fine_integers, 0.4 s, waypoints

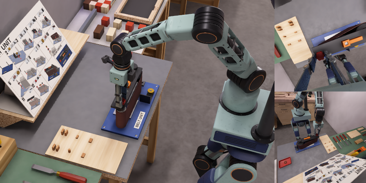R 478 107 164, 0 0 -100, -9 -100 0, 34. Base. Camera 95 1234 1400, 19 -68 -71, -95 -30 3
47799,10725,16370,-31345,1427,9,3419,0,0,0

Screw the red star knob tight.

47917,10594,16475,-31397,1170,-30,4921,-11,-9,1
